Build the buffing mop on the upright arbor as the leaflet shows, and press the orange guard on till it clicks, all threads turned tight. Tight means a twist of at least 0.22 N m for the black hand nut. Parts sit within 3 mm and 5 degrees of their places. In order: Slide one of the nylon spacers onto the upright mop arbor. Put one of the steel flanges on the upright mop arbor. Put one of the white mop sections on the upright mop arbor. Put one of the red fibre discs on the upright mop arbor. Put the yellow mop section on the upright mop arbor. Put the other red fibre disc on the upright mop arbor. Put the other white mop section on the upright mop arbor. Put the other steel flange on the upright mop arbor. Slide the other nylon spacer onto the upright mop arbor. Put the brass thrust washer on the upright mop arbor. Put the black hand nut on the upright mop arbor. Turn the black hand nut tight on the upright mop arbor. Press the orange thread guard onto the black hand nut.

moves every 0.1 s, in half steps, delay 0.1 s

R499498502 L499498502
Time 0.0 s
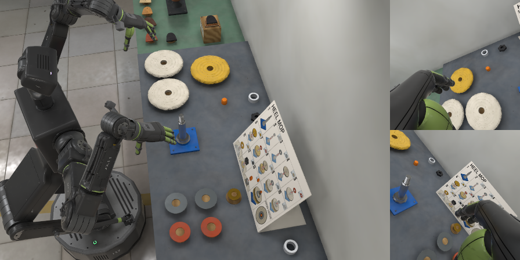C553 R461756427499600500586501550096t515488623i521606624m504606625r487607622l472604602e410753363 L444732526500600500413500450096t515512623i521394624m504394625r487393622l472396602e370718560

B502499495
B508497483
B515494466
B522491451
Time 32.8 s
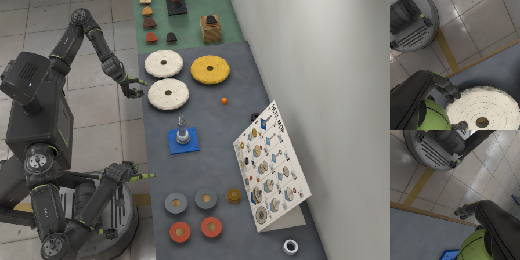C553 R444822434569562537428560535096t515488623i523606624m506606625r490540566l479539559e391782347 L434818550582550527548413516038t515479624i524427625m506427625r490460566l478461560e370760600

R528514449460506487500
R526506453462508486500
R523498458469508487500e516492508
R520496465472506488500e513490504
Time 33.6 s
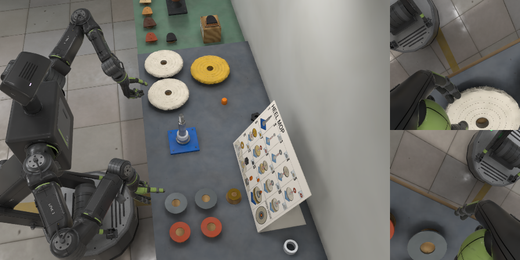C553 R455825414582557501443582505096t515488623i523606624m506606625r490540566l479539559e397780350 L434818550582550527548414516038t515479624i524427625m506427625r490460566l478461560e370760600

R503496495495502497500
hold
hold
hold
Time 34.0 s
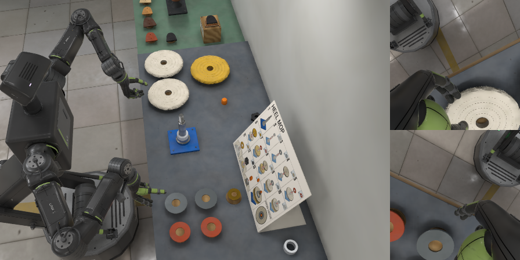C553 R456824412584554497446584502096t515488623i523606624m506606625r490540566l479539559e398780351 L434818550582550527548414516038t515479624i524427625m506427625r490460566l478461560e370760600

hold
hold
R497496501
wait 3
R498518499t500511501i500485501m500488500 L496510496
R498538499 L495526493
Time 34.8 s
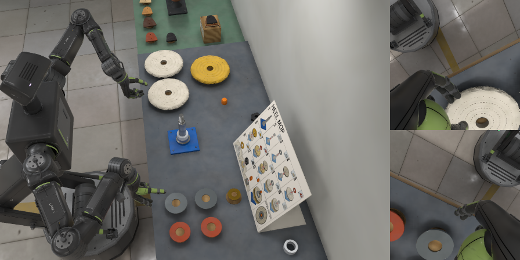C553 R456824412584554497446584502096t515488623i523606624m506606625r490540566l479539559e398780351 L434818550582550527548414516038t515479624i524427625m506427625r490460566l478461560e370760600

R498546499t500513501i501487500m500488500 L494540490
R497542501t500512500i501489500m500488500 L494546490
R497524501t500513500i500488500m500488500 L495542493
Rt500512500i500488500m500488500 L495530497
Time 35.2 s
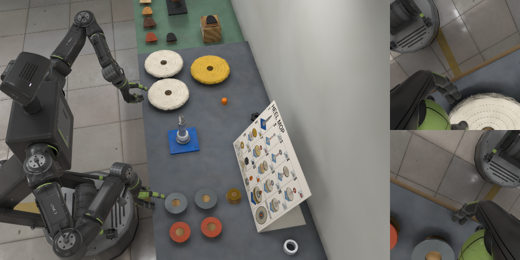C553 R456833412584554497446584502073t515502624i524588625m506591625r490540566l479539559e398782351 L433826548582550527548413516038t515479624i524427625m506427625r490460566l478461560e374762599

Rt500511500i500488500m500488500 L496516500
Rt500511500i500488500m500488500
Rt500510500i500489500m500488500 L500498500
Rt500510500i500494500m500490500
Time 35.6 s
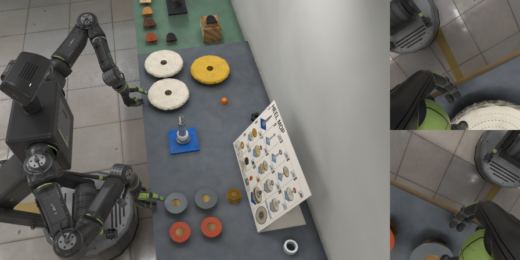C553 R456834412584555497445584502043t515517624i524573626m506576625r490540566l479539559e398783351 L432831547582550527548413516038t515479624i524427625m506427625r490460566l478461560e375764599

Rt500508500i500496500m500495500
Rt500503500m500496500
Rm500499500
Rt500506499i499496499m500495499r500500499l500500499
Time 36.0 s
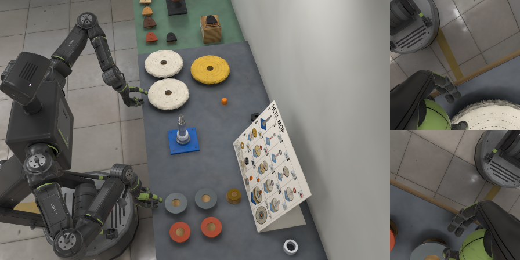C553 R456834412584554497446584502024t515526625i524565626m506566625r490540566l479539559e398783351 L433831547582550527548414516038t515479624i524427625m506427625r490460566l478461560e375764599

Rt500501500i500500499m500499500r500501500l501500500
Rt500502500i500501500l500500501
Rm500502500l500500501 L498498499
hold
R505502503
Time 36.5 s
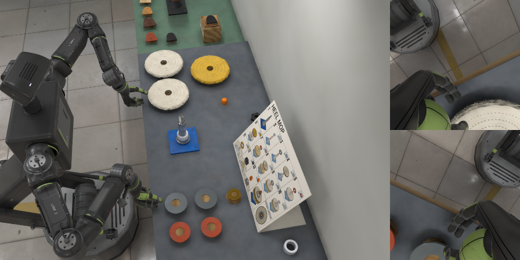C553 R456834412584554497446584502022t515528624i524565625m506565625r490541566l479539560e398783351 L433831547582550527548414516038t515479624i524427625m506427625r490460566l478461560e375764599

R514510507
R526514511
R536512509
R536508505
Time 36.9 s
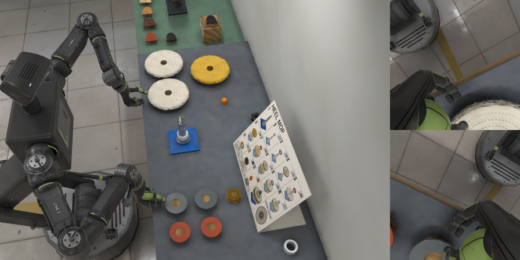C553 R460836414584555497445584502022t515528624i524566625m506565625r490541566l478539560e400783352 L432831547582550527548414516038t515479624i524427625m506427625r490460566l478461560e375764599

R530502502
R520500501499500497500t500505500i500495500m500497501
R507500499500502491500 L500498500
R498498499499502484500t500505500i500495500m500497501
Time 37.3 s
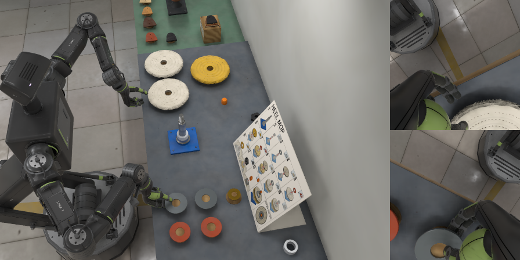C553 R466837414584553497447585502018t515530624i524563625m506563625r490541566l478539560e404784355 L433831547582550527548414516038t515479624i524427625m506427625r490460566l478461560e375764599

R491496500498500477500t500505500i500495500m500495500
R489496499497500474500t500504500i500495500m500495500
R491496500499500475500t500505500i500495500m500495500
R493496501498500477500t500505500i500500499m500500499
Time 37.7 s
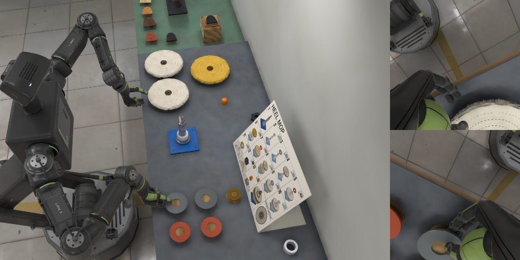C553 R465836414592539496461592501007t515536625i524558626m506558626r490541566l478539560e401786353 L433831547582550527548414516038t515479624i524427625m506427625r490460566l478461560e375764599

R493496501498498481500t500505500i500501500
R495496502499498488500t500502500i500499500m500499500
Rt500507497i499493498m500495498r500500499l500500499
Rt501514494i498488496m500491496r500500497l501500497
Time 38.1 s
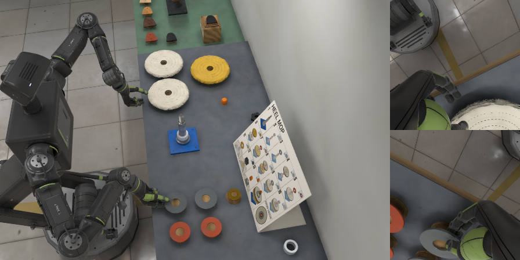C553 R465835414596528496472596501003t515539625i524558626m506557626r490541566l478539560e399787352 L433830547582550527548414516038t515479624i524427625m506427625r490460566l478461560e375764599

R498498499t502520491i497487495m499489494
Ri498489496m499490495r500500497
Rr500500497l501500497
hold
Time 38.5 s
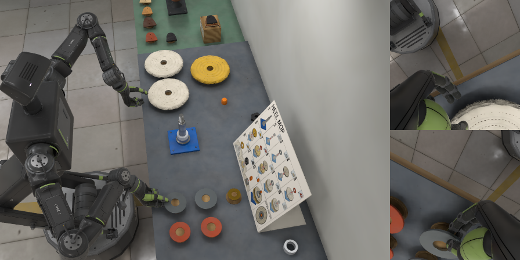C553 R464836414596528496472596501000t515541624i524555625m505555625r490541563l479539557e399787352 L433831547582550527548414516038t515479624i524427625m506427625r490460566l478461560e375764599

R498494499500500496500r500500497
R498488499501496489500r500500497l500500498
R497480496501494485500
R497474496501492480500r500501497l500500498
